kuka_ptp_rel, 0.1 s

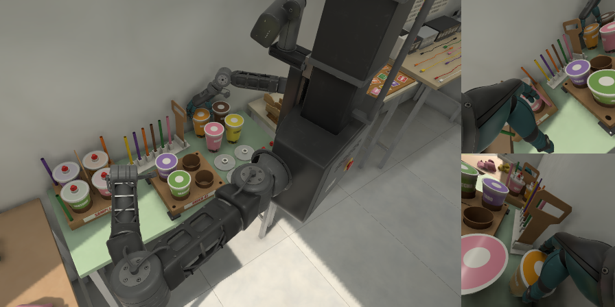R joints 50 36 -57 79 74 -57 -26, 620 -155 131, 0 0 -100, 58 82 0, 83, tips 16 -1 125, 22 99 126, 4 95 125, -12 94 122. L joints 87 93 -101 125 70 -42 20, 451 364 223, 0 0 -100, -94 34 0, 89, tips 14 5 124, 24 -98 126, 6 -99 125, -10 -40 66. Torso joints 448. Base. Camera -206 662 1151, 41 -53 -74, -75 -66 6

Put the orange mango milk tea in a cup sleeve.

R: PTP_REL {A1 0.06, A2 -0.06, A3 0.01, A4 -0.03, A5 -0.01, A6 -0.06, A7 0.04}
R: GRIP(67.4)
